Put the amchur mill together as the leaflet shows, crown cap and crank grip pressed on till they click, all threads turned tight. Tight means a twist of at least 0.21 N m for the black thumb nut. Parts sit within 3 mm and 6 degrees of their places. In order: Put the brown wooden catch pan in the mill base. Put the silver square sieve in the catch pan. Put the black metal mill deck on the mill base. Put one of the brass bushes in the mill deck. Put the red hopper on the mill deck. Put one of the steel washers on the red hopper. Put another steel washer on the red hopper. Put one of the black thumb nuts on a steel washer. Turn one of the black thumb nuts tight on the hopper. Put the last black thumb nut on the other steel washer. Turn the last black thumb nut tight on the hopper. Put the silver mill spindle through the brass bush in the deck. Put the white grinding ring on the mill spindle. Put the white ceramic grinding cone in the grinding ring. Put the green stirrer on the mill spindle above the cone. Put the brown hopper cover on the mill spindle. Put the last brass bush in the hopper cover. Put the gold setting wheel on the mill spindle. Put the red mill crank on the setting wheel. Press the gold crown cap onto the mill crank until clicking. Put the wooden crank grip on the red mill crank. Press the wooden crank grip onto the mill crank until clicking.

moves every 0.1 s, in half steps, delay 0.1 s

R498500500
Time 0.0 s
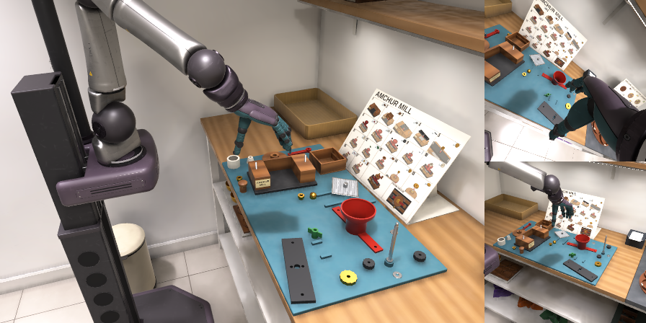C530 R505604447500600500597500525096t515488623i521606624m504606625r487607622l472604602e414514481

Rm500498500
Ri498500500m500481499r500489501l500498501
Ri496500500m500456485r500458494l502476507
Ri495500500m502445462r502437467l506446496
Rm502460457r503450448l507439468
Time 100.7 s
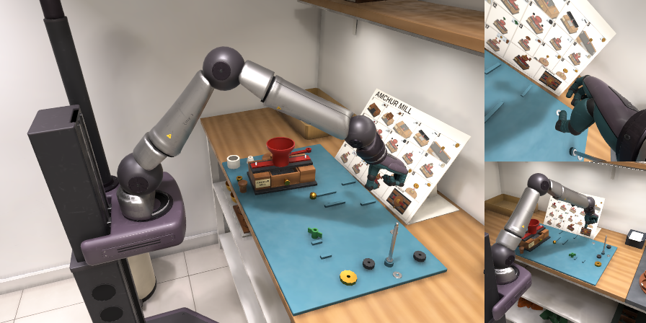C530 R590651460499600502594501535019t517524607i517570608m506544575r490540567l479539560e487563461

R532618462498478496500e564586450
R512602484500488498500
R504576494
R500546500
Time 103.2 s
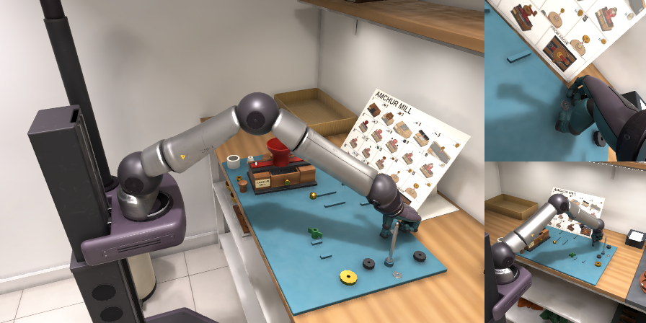C530 R598683452500600500587500550019t517523606i517570607m506544575r490540567l478539560e503584449

hold
Ri501495500
hold
Rt501502500i501495500
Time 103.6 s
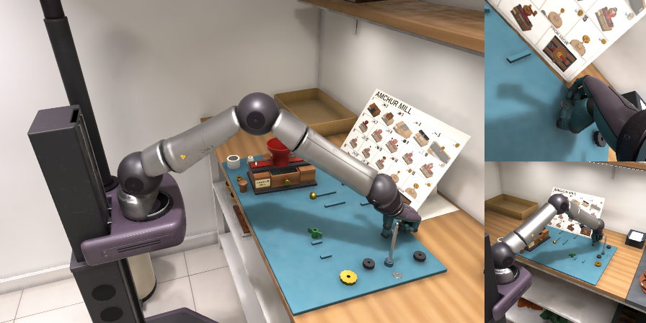C530 R598683452500600500587500550012t517528606i517566607m506544575r490540567l478539560e503584449

Rt500503500i500495500
hold
Rt500501500i499500500
Rt500501499i500498499m500500499r500500499l500500499
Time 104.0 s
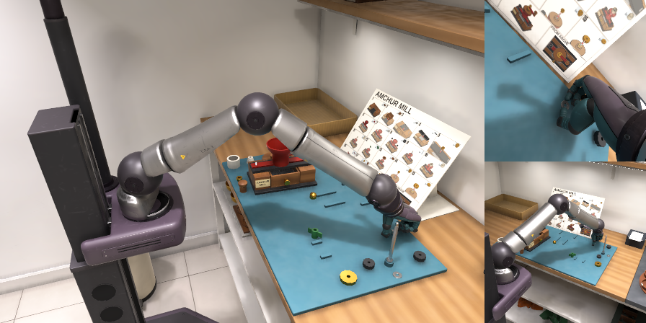C530 R598683452500600500587500550008t517530607i518561608m506544575r490540567l478539560e503584449

Rt501503498i501497498m500500497r500500497l501500497
hold
Rt501504498i501495498m500500497r500500497l501501497
Rm500500497r500500497l501500497
Rt500503498m500500497r500500497l500500498
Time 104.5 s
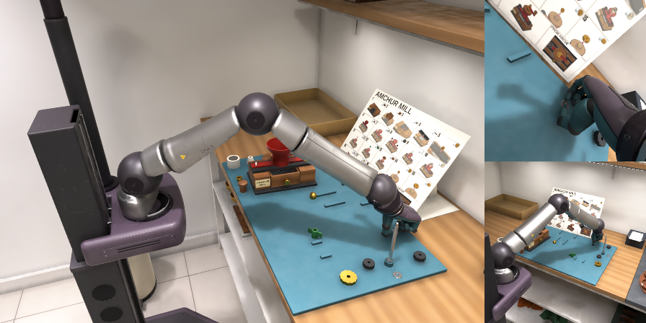C530 R598683452500600500587500549007t518531607i518562607m506544571r490540564l479539557e503584449

Rm500500497r500500497l500500498
hold
R498498500m500500497r500501498l500501498
R496486502
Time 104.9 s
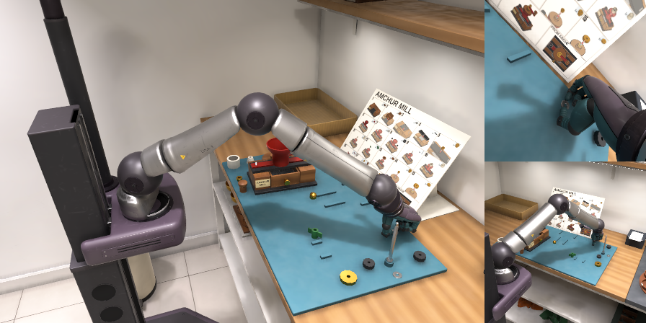C530 R598683452500600500587500550007t518531607i518562608m506544568r490540560l479540554e503584449

R492474508500498500500
R482460524500492498500m500501498r500501499l500501499
R470454544500486498500
R454452568500478500500
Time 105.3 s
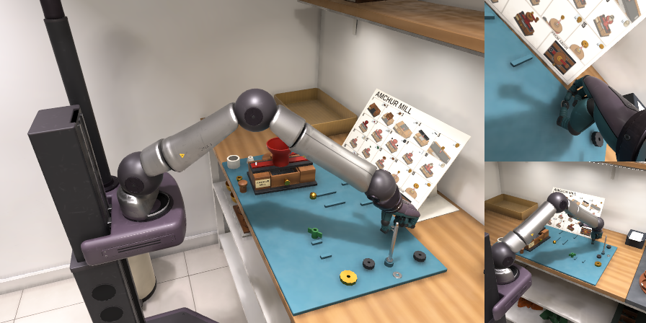C530 R597680454500600500586500551008t518531607i518562608m506545565r490541558l478541552e502582450

R442452586500472500500r499501499
R434452598500466500500e464446530
R430454604500462500500
R428454608500458500500
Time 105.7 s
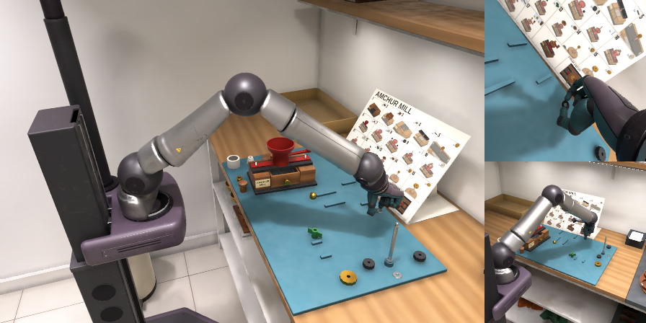C530 R588672467501600500577499564008t518531607i518562608m506545564r490542558l478541552e496573452

R426456610500454502500
R426456610500452502500
R426456608500452502500
R426456608500450500500
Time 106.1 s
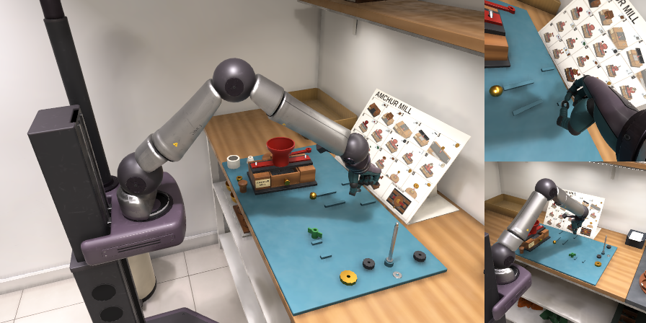C530 R577666484500600500559500580008t518531607i518562608m506545564r490542557l478541552e490566457

R426456608500450500500
R426456608500450500500
R426456608500452500500e476480534
R426458608500454500500e476482536
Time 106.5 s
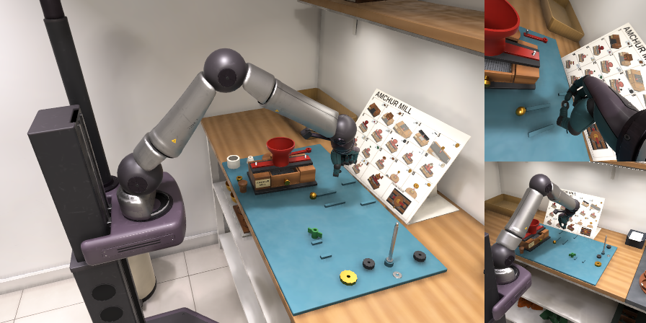C530 R566659501501600500536500593008t518531607i518562608m506545564r490542557l478541552e486561460

R426458608502456502500e476484536
R428460606502460502500
R430464602500464502500
R438476590500472500500
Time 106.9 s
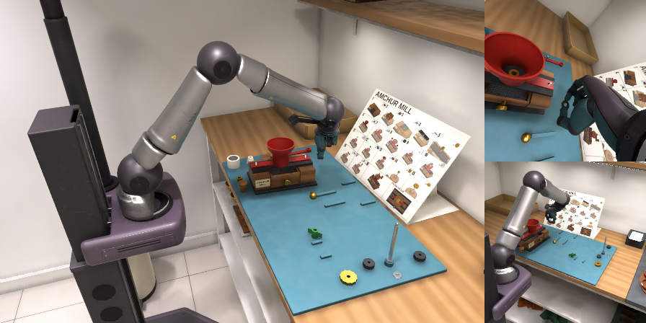C530 R554653518500600500513500599008t518531607i518562608m506545564r490542557l478541552e481558466

R448492576500478500500
R466510548
R480524524
R492522506
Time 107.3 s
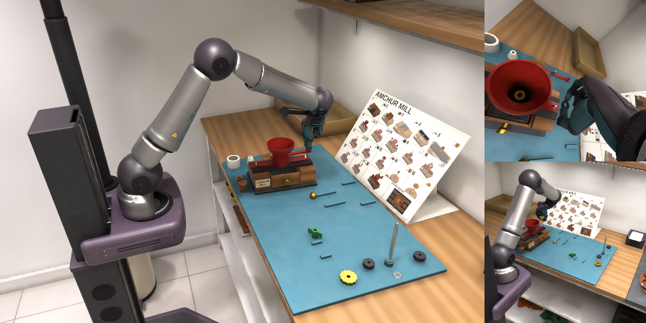C530 R547651529500600500502500600008t518531607i518562608m506545564r490542557l478541552e479557470

R496514500502498500500
hold
hold
R498498498500500500500
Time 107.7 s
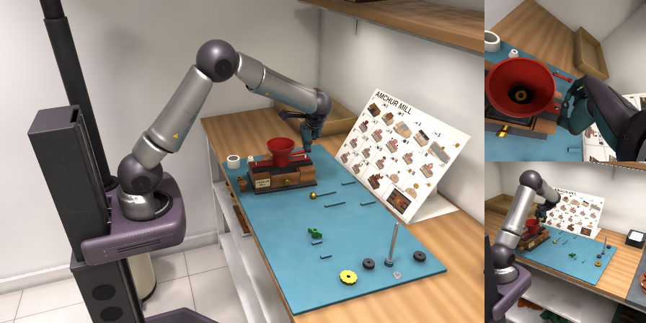C530 R546654530500600500500500600008t518531607i518562608m506545564r490542557l478541552e480558470

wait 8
R500502498
R500508498
R498512498
R498512498
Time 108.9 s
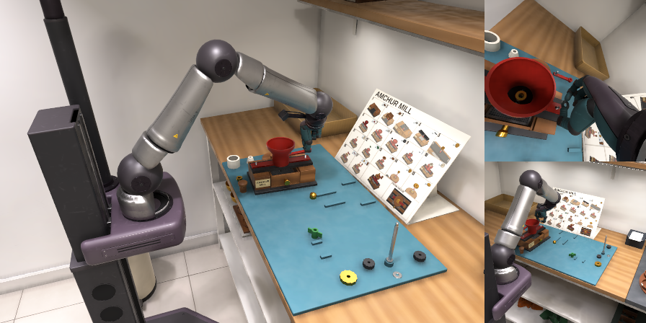C530 R546655530500600500500500600008t518531607i518562608m506545564r490542557l478541552e481558470

R498512496
R498512496
R498512496
R498512498t499502499
